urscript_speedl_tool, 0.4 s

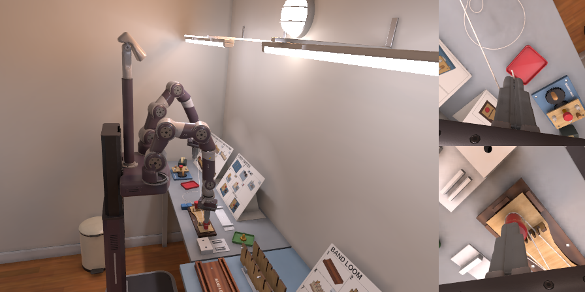R -1 911 1423, 1 100 0, -98 1 22, 0. L -111 738 1902, 0 100 -1, -89 1 46, 0. Base. Camera 992, 2 32 95, 100 -7 0

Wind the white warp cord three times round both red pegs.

speedl(in_tool([0.000, 0.000, 0.000, 0.00, 0.00, 0.00]), a=5) # right
rq_move(255) # right
speedl(in_tool([-0.104, 0.170, -0.089, 0.00, -0.01, 0.33]), a=5) # left
rq_move(255) # left
set_base([0.000, 0.000, 0.000])
